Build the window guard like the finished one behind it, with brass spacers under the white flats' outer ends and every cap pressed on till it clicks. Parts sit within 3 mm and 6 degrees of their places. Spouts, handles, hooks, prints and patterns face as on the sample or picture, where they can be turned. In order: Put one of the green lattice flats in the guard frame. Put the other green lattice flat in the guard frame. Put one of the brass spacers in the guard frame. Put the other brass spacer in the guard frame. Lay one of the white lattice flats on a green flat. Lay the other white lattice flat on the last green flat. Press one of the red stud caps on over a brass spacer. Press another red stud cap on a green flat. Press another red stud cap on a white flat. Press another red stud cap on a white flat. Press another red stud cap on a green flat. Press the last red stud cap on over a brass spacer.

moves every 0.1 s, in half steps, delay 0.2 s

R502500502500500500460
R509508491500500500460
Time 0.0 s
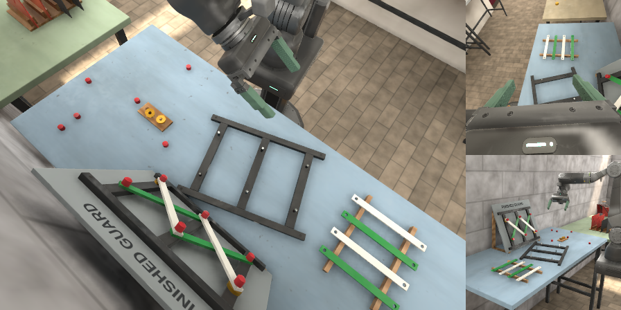C566 R529597327570563467453505412110e540525417

R522522473500502502460
R535538452500504502500
R547548438499504504500
R552554431501504504500
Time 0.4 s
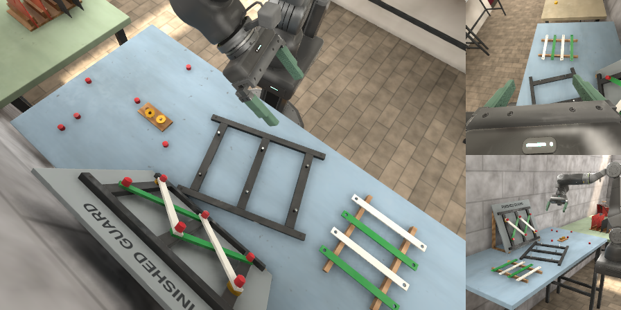C566 R532600323569564466453505412110e540526415

R552556431501506504460
R552556433499506504460
R552556433499506504472
R552556431499506504500
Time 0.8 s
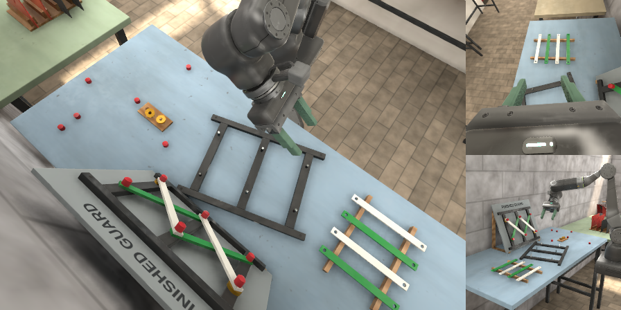C566 R543612307566566465450505414055e540528405

R552554431499506504500
R552554433499506504500
R550554432499504504500
R550556430501504504500
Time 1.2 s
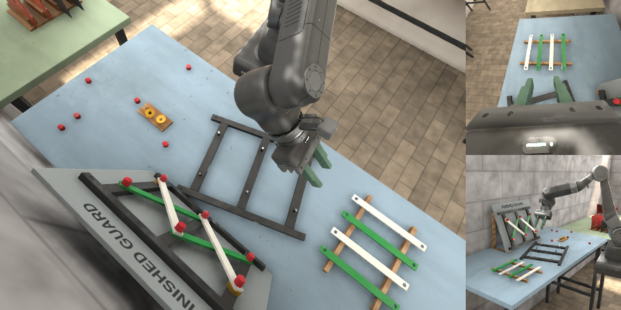C566 R555625292563568463446503416038e542533391

R552556431501506504500
R552554433499506504500
R552554433500506502500
R550554432500506502500
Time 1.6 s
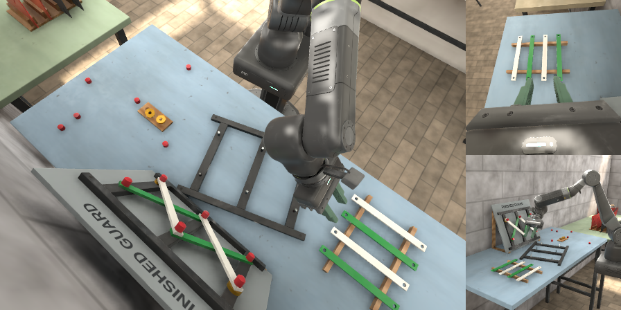C566 R566637276559571462444503417038e546540376

R550554432499506504500
R550554432499506504500
R550554432499506504500
R550556432499504504500
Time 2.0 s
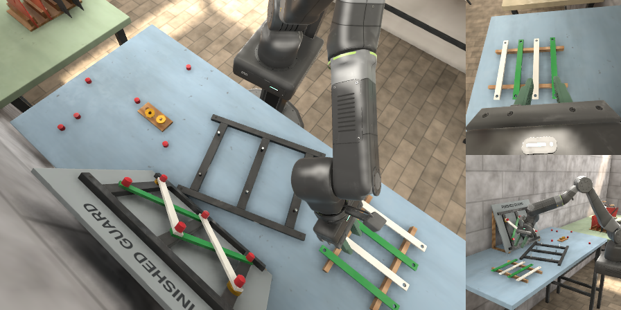C566 R578650261556572460440502420038e552551362

R550556432499504504500
R543550441500506502500
R535540454500504502500
R520524471
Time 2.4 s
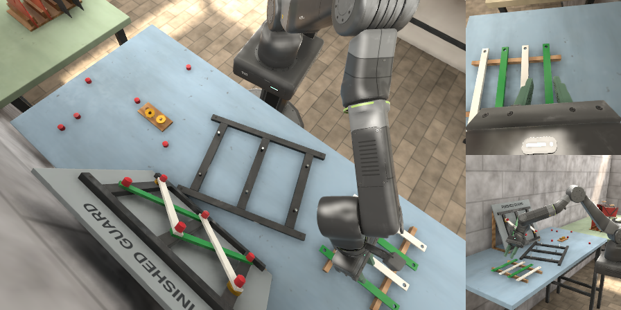C566 R589663246553574459438500422038e560565350

R508510489500502500500
hold
hold
hold
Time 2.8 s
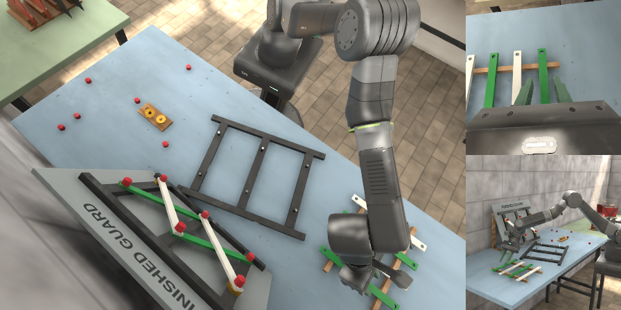C566 R593668240552575458436500423038e563573344

hold
hold
R497496506
hold
R499496504
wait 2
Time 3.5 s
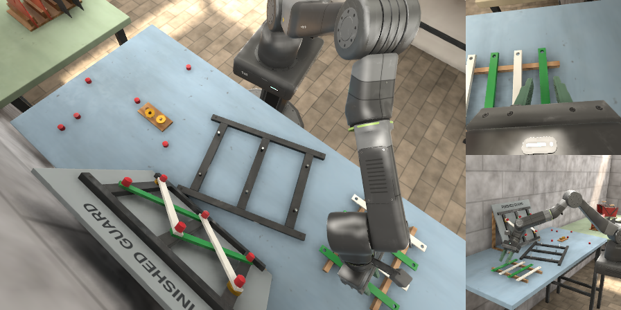C566 R592667241552575458436500423038e563572345

R505510497
R509524493
R509528495498500502500
R502518498
R500508502
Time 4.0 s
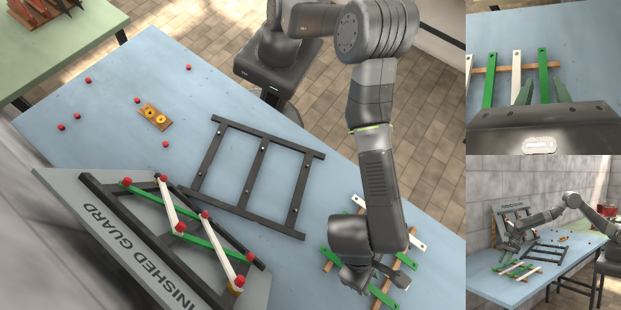C566 R594670240552575458436501423038e564575343

R498502502
hold
R500498502500500500462
hold
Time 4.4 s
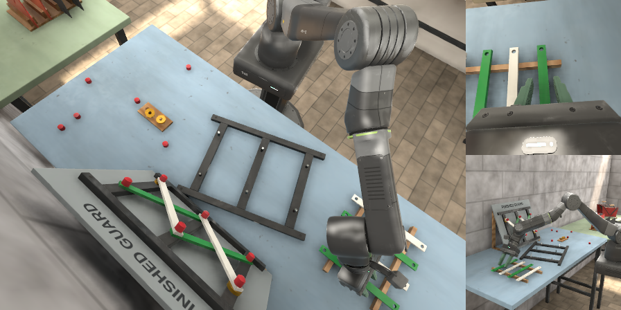C566 R594673239551575457436499423038e565576342

hold
hold
hold
hold
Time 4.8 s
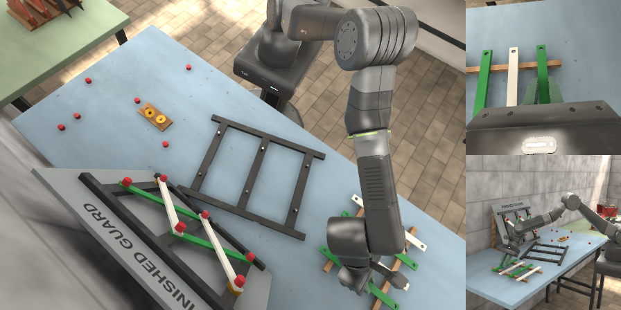C566 R594673239551575457436499423018e565577342

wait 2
R497474504500506500500
R495454505500512498500
R492444513498522498500
R487450522498532498500
R483458536497536493500
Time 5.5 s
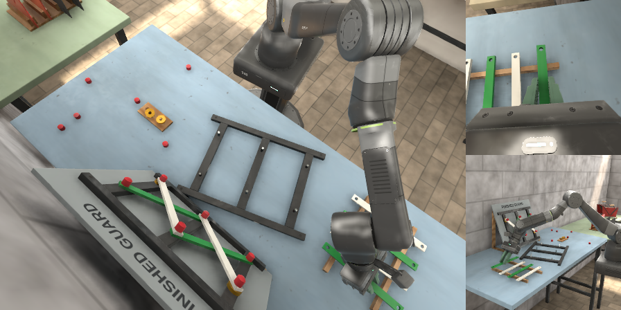C566 R593667239549574454431500427018e565573344

R479470546493534489500
R477482547490534486500
R477490547490534484500
R473494549492534487500
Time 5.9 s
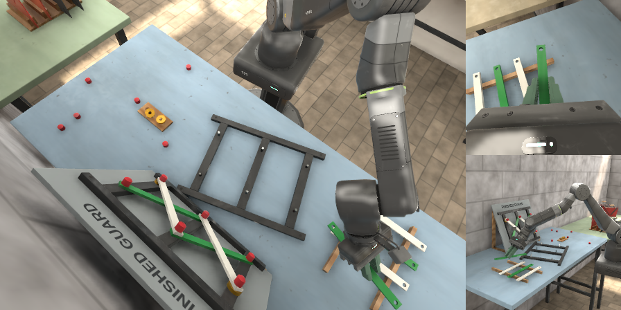C566 R590660247539569440415503447018e565560354

R467496550493534491500
R460498551493534495500
R456498550494536497500
R454496550494536497500
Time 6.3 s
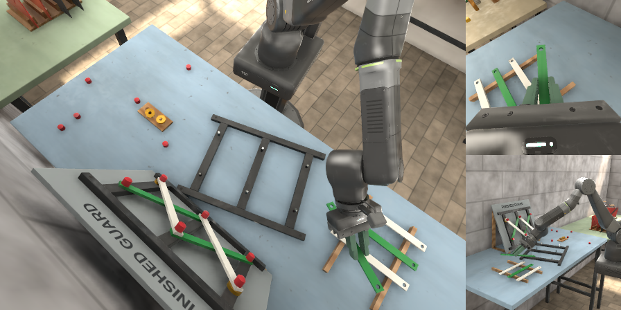C566 R583659257527562426405508471018e565552362

R454498550494538497500
R449500549496538499500
R447500547498538500500
R447500545498536502500
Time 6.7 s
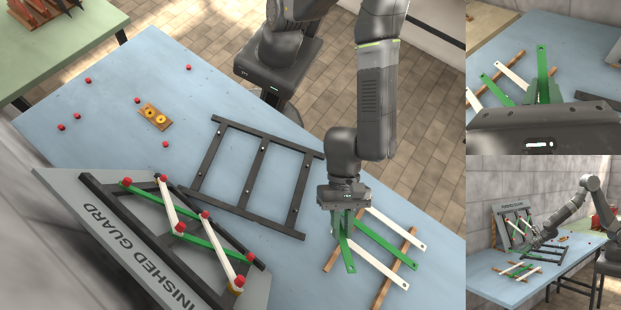C566 R574659268507558419400509499018e565547369

R449500543499536504500
R454500540503538505500
R458500537506538503500
R463502533508536499500
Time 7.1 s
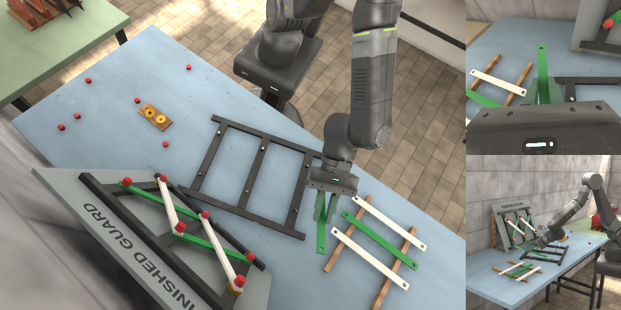C566 R562659277483557420404508526018e564544372

R465502531512534498500
R467504530515534496500
R467504532515534494500
R467506534515534492500
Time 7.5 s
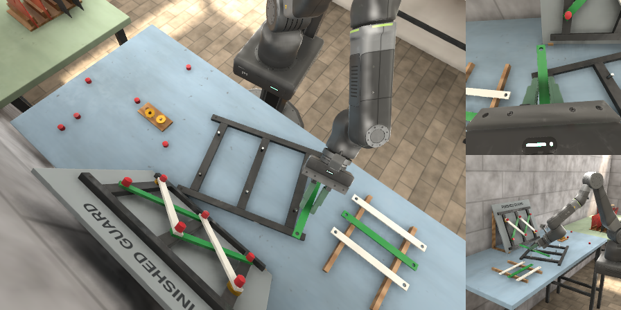C566 R554659284462563432415504552018e563543374

R467506536515534492500
R464510539513534494500
R460512543509534495500
R458516542505536497500
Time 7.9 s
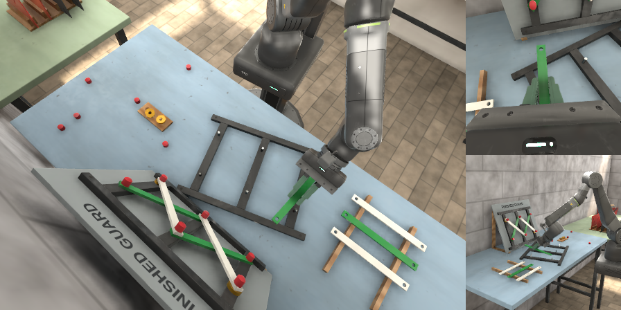C566 R547661291451572451431502572018e560543374

R460518541502536498500
R467518534502530500500
R476514525500522500500
R488506512500512500500
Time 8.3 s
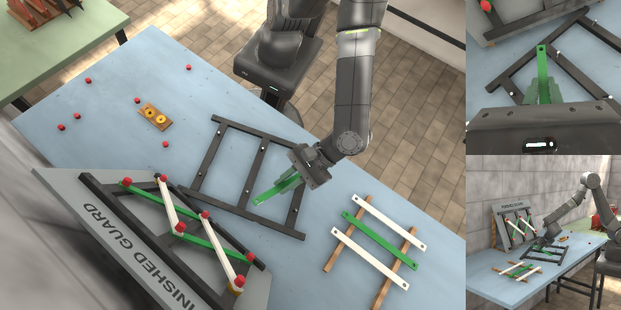C566 R539665300442575468452500588018e558544371

hold
R500498502
hold
R499498506
R494498515498500502500
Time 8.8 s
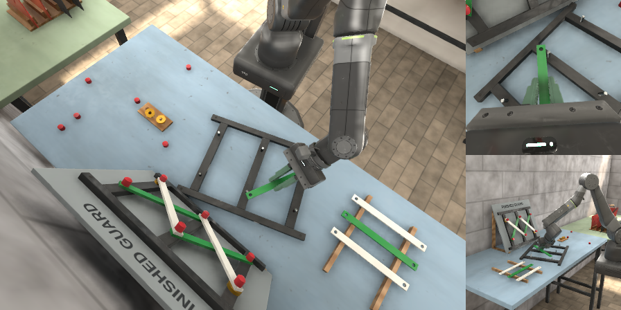C566 R536667302439575473459500591018e557545369

R489500523
R491502521
R494504511
R497510506
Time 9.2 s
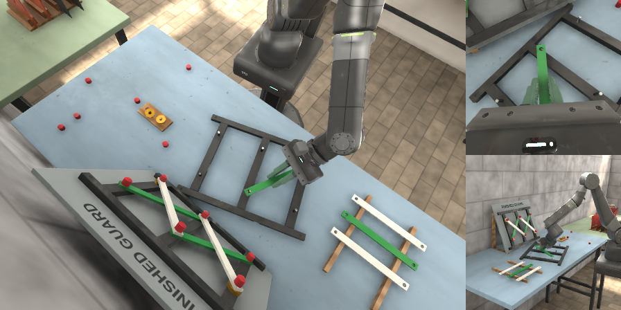C566 R535667305439574472459500591018e557545370

R499516504
R499524504
R500530502
R500520502
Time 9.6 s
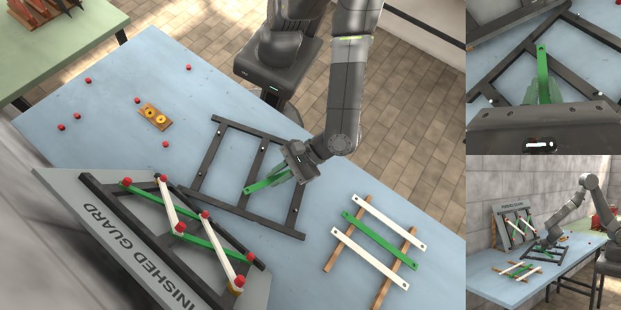C566 R535670306439574473459500591018e557545369

hold
hold
hold
R500498502500500500514
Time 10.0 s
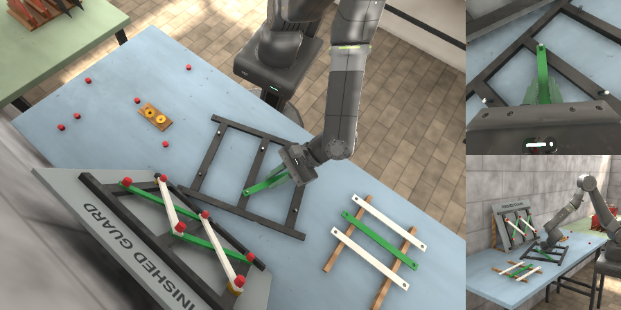C566 R535674306439574472459500591018e557548366

hold
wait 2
R500496502
R502480500500494500500
R507462497500486500500
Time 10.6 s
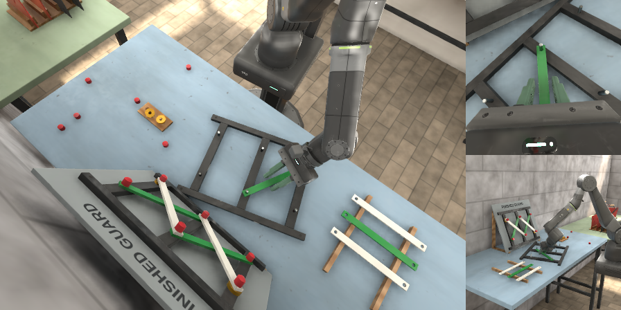C566 R535674306439574473459500591032e557548366

R520458489498476500500
R535466479498468500506
R542476474498464500500
R542482472496464501500
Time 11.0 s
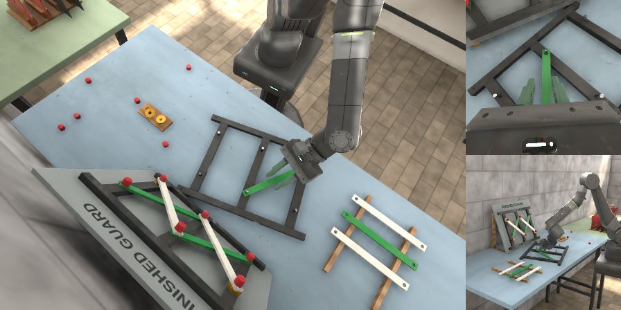C566 R537668304442574466450500587032e557544371

R542484472491464505500
R540488473487466504500
R538490477485466504500
R536492477485466504500
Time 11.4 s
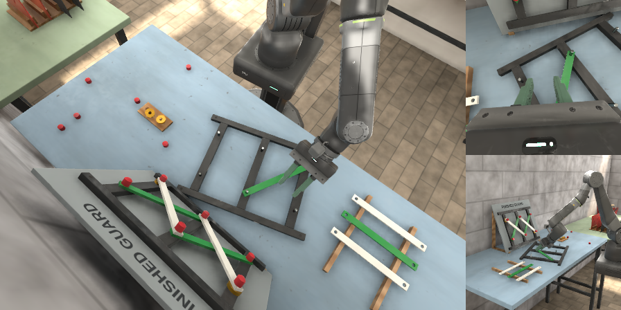C566 R546664297452572449428502570038e560541375

R535492479488466502500
R537492479490464501500
R539494479492464501500
R542496478492464499500
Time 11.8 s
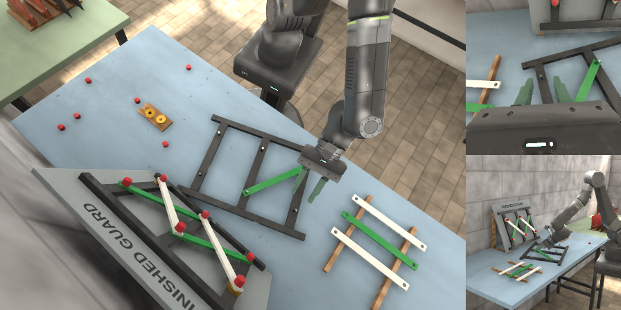C566 R555662292466565432413505549038e563541376

R548496475496464497500
R552496475499464496500
R552498473500464498500
R554500473504464501500
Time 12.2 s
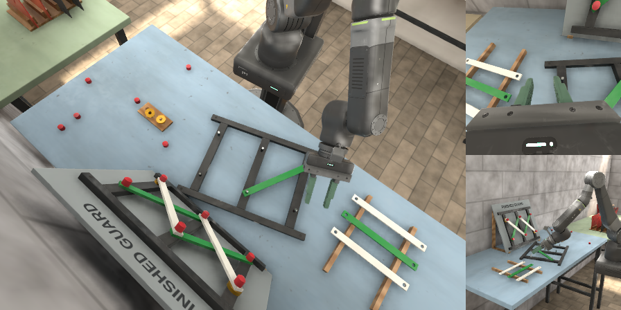C566 R564661286487561422403508523038e565542376

R556498474504464501500
R556496474504464501500
R556498474504464503500
R556498474505464505500
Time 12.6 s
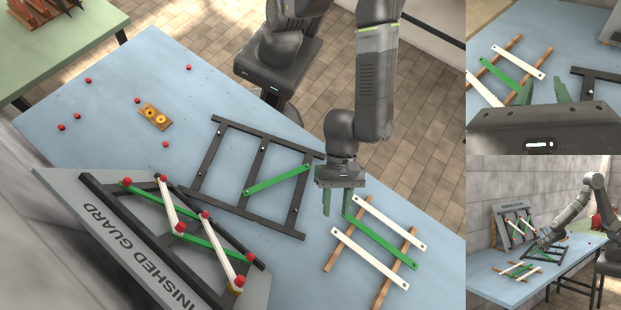C566 R576662280508563423400508496038e566543374

R556498476505464505500
R556500478505464507500
R552500477505464507500
R552502477507464507500
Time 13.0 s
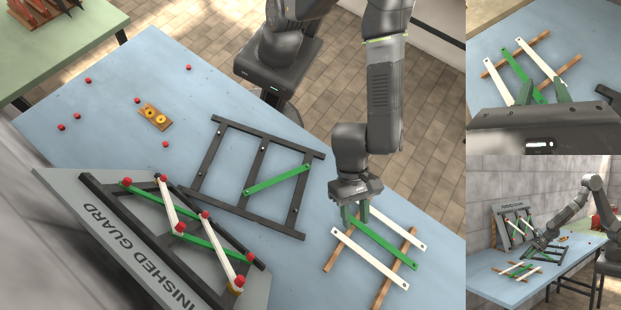C566 R589662274527567431405506469038e568546370

R549506479507464509500
R547508480505466509500
R547510480503466508500
R547512482503466507500
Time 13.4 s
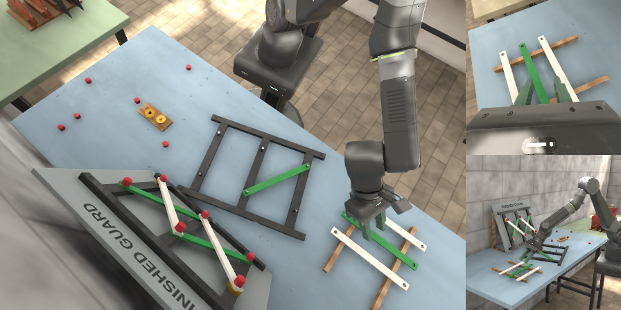C566 R600663269539572443417502445038e571551365

R536512487501470504500
R525510492500478500500
R513504496500490500500
hold
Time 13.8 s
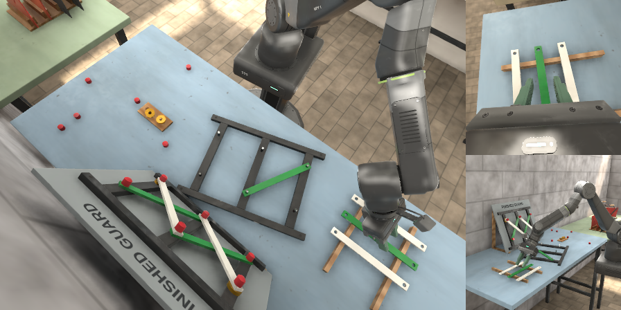C566 R610666264548576456433500426038e573558359

R499498504
hold
R500500502
R505512497
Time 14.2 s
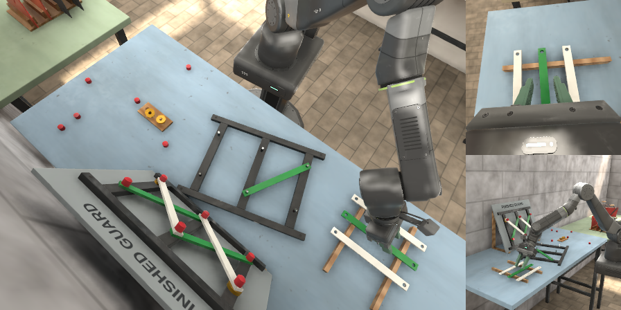C566 R612667264550576458436500423038e574559357

R509524493500498498500
R507528497
R502520500
R500510502
